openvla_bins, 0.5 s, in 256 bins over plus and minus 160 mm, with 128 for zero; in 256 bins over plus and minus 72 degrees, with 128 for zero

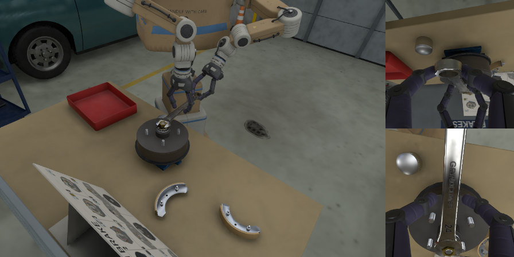R -51 -83 988, -8 76 65, 84 40 -36, 34, tips 0 -26 146, 0 25 146. L 22 -146 1073, -52 84 13, 69 51 -51, 28, tips 0 21 145, 0 -24 146. Base. Camera 744, 8 -75 -65

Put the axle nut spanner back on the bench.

117 124 131 130 119 120 69 128 128 128 128 128 128 107 120 135 129 119 120 27 128 128 128 128 128 128 128 128 128
